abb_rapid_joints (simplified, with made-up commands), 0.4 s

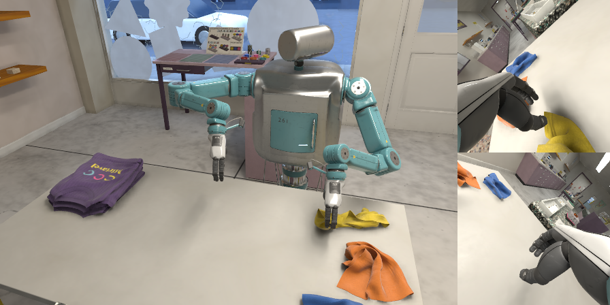R joints 102 50 -90 110 64 -68 54, 550 -184 1003, 0 0 -100, 98 21 0, 41, tips 15 19 124, 21 75 125, 4 75 126. L joints 42 28 -37 111 16 -94 48, 536 191 874, 0 0 -100, -99 -15 0, 38, tips 15 -21 125, 21 -73 125, 4 -73 126. Torso joints 278. Base. Camera 1457 180 1618, -82 -30 -48, -32 95 -4
T_ROB_R: MoveAbsJ [101.6,49.6,-89.8,110.5,63.6,-67.7,54.0], v10, fine, tool0;
T_ROB_R: g_MoveTo 41.0;
T_ROB_R: Set_thumb [15.0,18.9,124.3];
T_ROB_R: Set_index [20.9,74.8,125.1];
T_ROB_R: Set_middle [4.0,74.9,125.6];
T_ROB_L: MoveAbsJ [41.9,28.0,-36.7,111.0,16.2,-94.0,48.3], v10, fine, tool0;
T_ROB_L: g_MoveTo 37.6;
T_ROB_L: Set_thumb [14.6,-20.7,124.5];
T_ROB_L: Set_index [21.0,-73.3,125.3];
T_ROB_L: Set_middle [4.2,-73.4,125.5];
Set_torso [278.0];
Set_base [0.0,0.0,0.0];

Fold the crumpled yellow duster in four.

T_ROB_R: g_MoveTo 41.1;
T_ROB_R: Set_thumb [15.2,19.4,124.3];
T_ROB_R: Set_index [20.9,74.9,125.1];
T_ROB_R: Set_middle [4.1,74.6,125.6];
T_ROB_L: MoveAbsJ [40.1,27.9,-37.4,111.1,14.3,-92.9,49.6], v40, fine, tool0;
T_ROB_L: g_MoveTo 37.7;
T_ROB_L: Set_thumb [14.8,-20.4,124.5];
T_ROB_L: Set_middle [4.3,-73.5,125.5];
